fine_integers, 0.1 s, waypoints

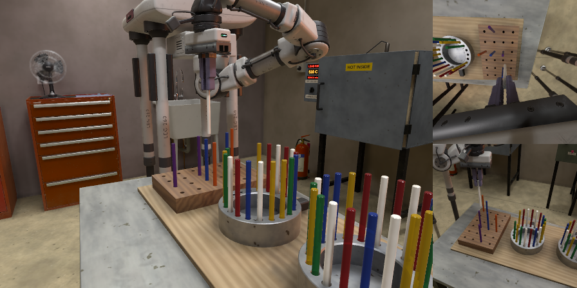R 552 -171 265, 0 0 -100, -96 -27 0, 7. Base. Camera 1190 -480 289, -86 45 -23, 46 89 -2
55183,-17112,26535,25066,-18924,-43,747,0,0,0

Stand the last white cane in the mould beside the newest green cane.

60142,-18032,28035,25089,-18938,4,50,64,-38,-3
